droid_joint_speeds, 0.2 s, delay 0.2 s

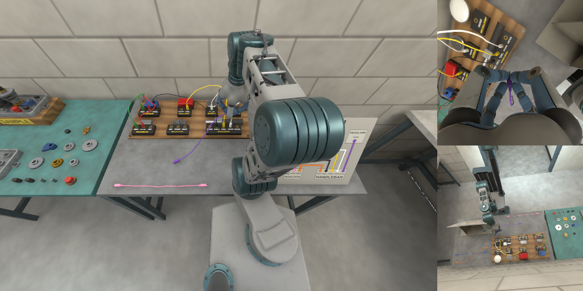R joints -25 15 -18 118 -4 71 -154, 485 129 1077, 15 5 -99, -97 22 -14, 16, tips 0 -17 156, 13 0 155, 0 18 157, -20 0 157. Torso joints 577. Base. Head 2 56. Camera 10 165 1536, 56 2 -83, 3 -100 0

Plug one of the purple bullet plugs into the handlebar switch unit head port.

[0.35, 0.05, 1.24, -0.62, -0.76, -0.01, 0.16, 0.99, 0.000, 0.000, 0.000, 0.000, 0.000, 0.000, 0.000, 0.000, 0.000, 0.000, 0.000, 0.000, 0.000, 0.000, 0.000, 0.00, 0.00, 0.00]
